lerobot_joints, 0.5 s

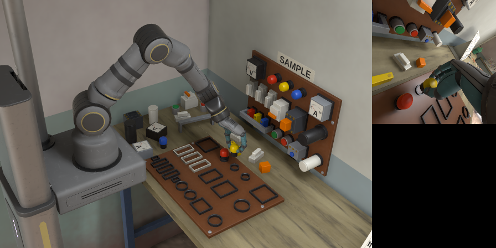R joints 19 38 19 109 -78 43 123, 505 -111 94, 1 0 -100, 43 -90 0, 22, tips 13 21 104, 18 56 105, 3 56 105. Torso joints 583. Base. Camera -361 -1138 1081, 45 70 -56, 84 -54 0
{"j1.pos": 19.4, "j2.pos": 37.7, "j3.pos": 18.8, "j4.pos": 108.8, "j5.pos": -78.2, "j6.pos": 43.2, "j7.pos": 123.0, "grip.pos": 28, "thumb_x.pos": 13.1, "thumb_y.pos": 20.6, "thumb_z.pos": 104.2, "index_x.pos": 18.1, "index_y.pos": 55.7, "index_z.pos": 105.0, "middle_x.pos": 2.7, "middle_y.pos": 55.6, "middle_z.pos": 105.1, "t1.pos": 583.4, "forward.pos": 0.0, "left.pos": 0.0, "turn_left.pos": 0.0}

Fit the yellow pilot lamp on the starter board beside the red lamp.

{"j1.pos": 19.2, "j2.pos": 42.9, "j3.pos": 17.5, "j4.pos": 107.2, "j5.pos": -81.6, "j6.pos": 43.8, "j7.pos": 128.9, "grip.pos": 10, "thumb_x.pos": 15.9, "thumb_y.pos": 47.7, "thumb_z.pos": 93.9, "index_x.pos": 16.8, "index_y.pos": 38.7, "index_z.pos": 99.1, "middle_x.pos": 4.1, "middle_y.pos": 46.3, "middle_z.pos": 101.7, "t1.pos": 582.8, "forward.pos": -0.2, "left.pos": 0.1, "turn_left.pos": 0.0}
